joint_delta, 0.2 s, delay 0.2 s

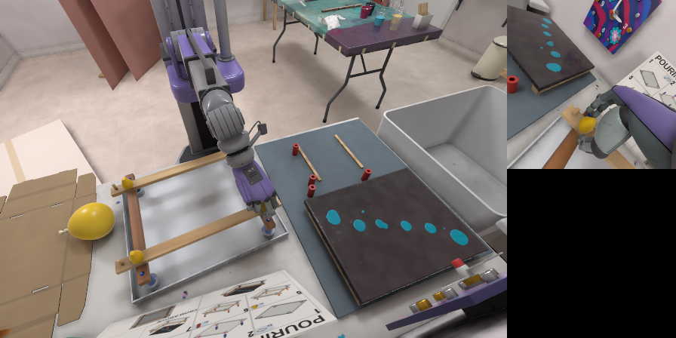R joints 1 98 215 11 -64 -17, 839 38 111, -2 2 -100, 97 26 -1, 42, tips 15 19 122, 24 76 122, 7 76 123, -8 31 77, -18 32 68. Torso joints 513. Base. Camera 1147 -75 639, -62 19 -76, 32 95 -3

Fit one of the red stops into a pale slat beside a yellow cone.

R499508502500492500499t500500500i500500500m500499500r500500501l500501503 B500500500
